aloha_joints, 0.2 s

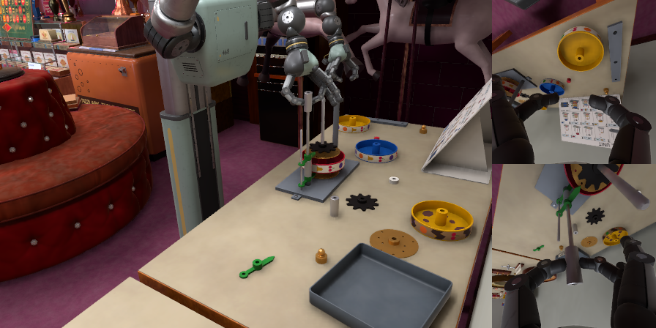R joints 139 11 -123 128 -71 9 150, 475 -141 1060, 39 -31 -87, 70 72 6, 15, tips 0 -19 129, 23 78 145, 0 14 131, -23 78 145. L joints 96 115 -92 137 -64 6 -1, 362 413 981, 42 -28 -86, 44 90 -7, 41, tips 0 30 129, 23 -103 129, 0 -29 130, -23 -103 129. Torso joints 729. Base. Camera 942 -1075 1385, -54 73 -43, 82 57 -6
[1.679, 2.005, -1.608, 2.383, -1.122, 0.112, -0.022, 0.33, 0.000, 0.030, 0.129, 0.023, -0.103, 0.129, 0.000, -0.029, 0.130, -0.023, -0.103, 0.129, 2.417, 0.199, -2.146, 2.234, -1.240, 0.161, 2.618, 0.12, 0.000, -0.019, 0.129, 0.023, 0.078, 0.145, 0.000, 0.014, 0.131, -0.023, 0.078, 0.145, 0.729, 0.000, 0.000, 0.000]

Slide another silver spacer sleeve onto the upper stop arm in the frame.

[1.679, 2.003, -1.607, 2.383, -1.123, 0.111, -0.020, 0.33, 0.000, 0.030, 0.129, 0.023, -0.103, 0.129, 0.000, -0.028, 0.130, -0.023, -0.102, 0.130, 2.364, 0.182, -2.168, 2.235, -1.232, 0.103, 2.644, 0.00, 0.000, -0.007, 0.122, 0.023, 0.077, 0.145, 0.000, -0.005, 0.118, -0.023, 0.077, 0.145, 0.729, 0.000, 0.000, 0.000]
